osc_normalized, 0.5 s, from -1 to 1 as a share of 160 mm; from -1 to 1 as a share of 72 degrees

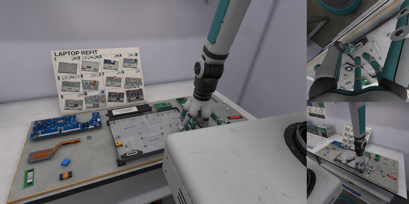R 431 -24 71, 2 1 -100, 99 11 2, 26, tips 0 -21 147, 113 -37 129, 12 17 146, -12 17 147, -113 -37 129. Base. Camera -6 292 501, 81 -27 -52, -29 -96 5

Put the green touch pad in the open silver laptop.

[0.517, 0.059, 0.123, -0.004, 0.004, -0.010, 0.29, 0.000, -0.081, 0.000, 0.000, 0.000, 0.000, 0.046, 0.066, -0.001, -0.048, 0.066, -0.001, 0.000, 0.000, 0.000, 0.000, 0.000, 0.000]
